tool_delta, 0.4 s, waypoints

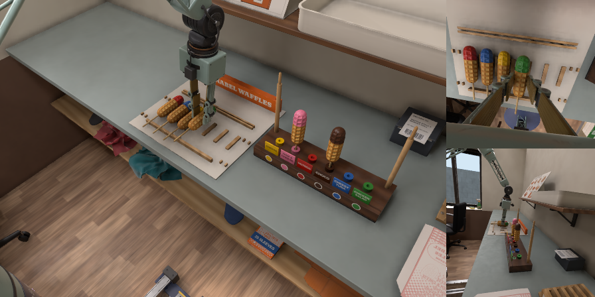R -123 763 861, -13 99 -3, 76 8 -65, 37. Camera 1622, -5 74 67, 100 7 0

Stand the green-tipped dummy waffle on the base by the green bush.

R469632422486536498496
